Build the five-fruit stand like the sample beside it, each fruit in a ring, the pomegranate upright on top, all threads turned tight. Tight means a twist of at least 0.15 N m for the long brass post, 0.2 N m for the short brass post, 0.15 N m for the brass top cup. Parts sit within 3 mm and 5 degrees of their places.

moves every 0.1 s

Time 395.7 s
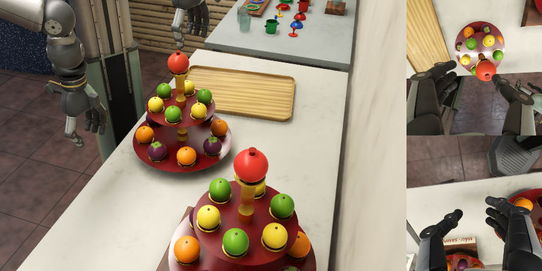C539 R422647435500600500537500593044t500469645i523529646m500530646r477529646e358539430 L489602483500600500455500411068t500543645i523459646m500458647r477459646e537505531

L540510528499500500500e527504533
L540516529
L538518528
L537521528
L536521527
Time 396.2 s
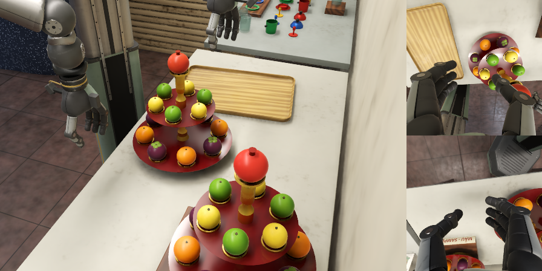C539 R423647435500600500537500593044t500469645i523529646m500530646r477529646e358539430 L508611497499600500455499411068t500543645i523459646m500458647r477459646e551510550

L532519523
L527516520
L518511514e507506516
L510506508
L504502504
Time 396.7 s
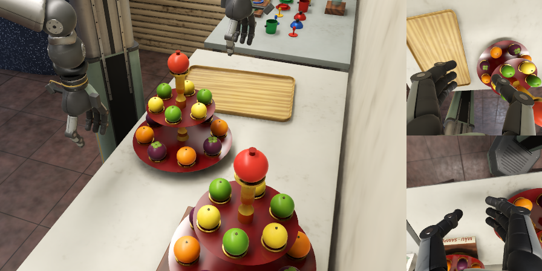C539 R423647435500600500537500593044t500469645i523529646m500530646r477529646e358539430 L521618506500600500455500411068t500543645i523459646m500458647r477459646e557516562

hold
hold
hold
hold
hold
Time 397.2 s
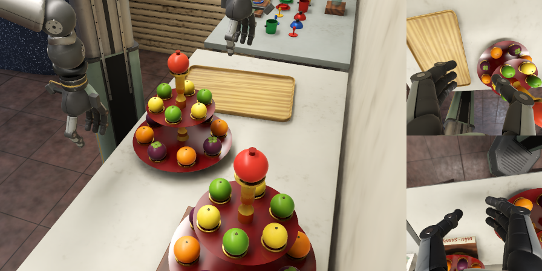C539 R423647435500600500537500593044t500469645i523529646m500530646r477529646e358539430 L521619506500600500455500411068t500543645i523459646m500458647r477459646e557516562

hold
hold
hold
hold
